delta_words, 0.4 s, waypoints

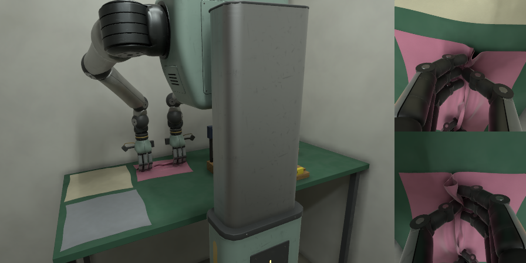R -115 474 1177, 0 100 -2, 42 -2 -91, 0, tips 0 -7 142, 23 4 144, 0 10 145, -23 3 144. L -268 473 1108, 0 100 -1, -40 1 91, 0, tips 0 11 142, 23 1 144, 0 -5 146, -23 1 145. Base. Camera 490, -1 26 97, 100 3 0

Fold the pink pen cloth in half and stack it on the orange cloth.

R right 0 tipaway 0t500507497i500500500m500493498r500499500 L up 1 open 1t500491497i500502500m500510497r500505498 B500500500
